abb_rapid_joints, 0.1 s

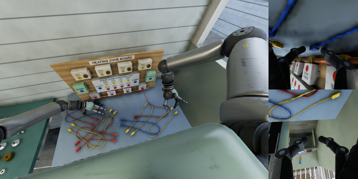R joints 105 43 -137 107 -79 25 -132, 329 -346 187, -57 -14 -81, 12 -99 8, 25, tips 0 -22 145, 23 102 129, 0 20 146, -23 100 131. L joints 60 48 -102 77 -20 16 -31, 576 197 21, 26 -62 -74, 87 49 -10, 36, tips 0 28 144, 23 -101 131, 0 -26 146, -23 -103 129. Torso joints 856. Base. Camera 127 -18 774, 58 -15 -80, -24 -97 0
T_ROB_R: MoveAbsJ [105.2,43.0,-137.2,107.1,-78.6,25.4,-132.2], vmax, fine, tool0;
T_ROB_R: g_MoveTo 24.8;
T_ROB_R: Set_thumb [0.0,-22.1,144.6];
T_ROB_R: Set_index [23.0,102.3,129.3];
T_ROB_R: Set_middle [0.0,20.4,146.1];
T_ROB_R: Set_ring [-23.0,100.1,131.4];
T_ROB_L: MoveAbsJ [59.6,48.1,-101.8,76.6,-19.7,16.0,-30.7], vmax, fine, tool0;
T_ROB_L: g_MoveTo 36.0;
T_ROB_L: Set_thumb [0.0,27.5,144.4];
T_ROB_L: Set_index [23.0,-101.0,130.6];
T_ROB_L: Set_middle [0.0,-26.2,146.5];
T_ROB_L: Set_ring [-23.0,-102.6,129.1];
Set_torso [856.4];
Set_base [0.0,0.0,0.0];

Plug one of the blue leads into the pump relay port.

T_ROB_R: g_MoveTo 25.0;
T_ROB_R: Set_thumb [0.0,-22.5,144.3];
T_ROB_R: Set_index [23.0,102.4,129.2];
T_ROB_R: Set_middle [0.0,20.6,146.1];
T_ROB_R: Set_ring [-23.0,103.9,127.6];
T_ROB_L: MoveAbsJ [59.6,48.1,-101.8,76.7,-19.6,15.9,-30.8], vmax, fine, tool0;
T_ROB_L: g_MoveTo 27.2;
T_ROB_L: Set_thumb [0.0,23.6,144.4];
T_ROB_L: Set_index [23.0,-103.5,128.2];
T_ROB_L: Set_middle [0.0,-21.2,146.5];
T_ROB_L: Set_ring [-23.0,-102.4,129.3];
Set_base [0.1,0.0,0.0];
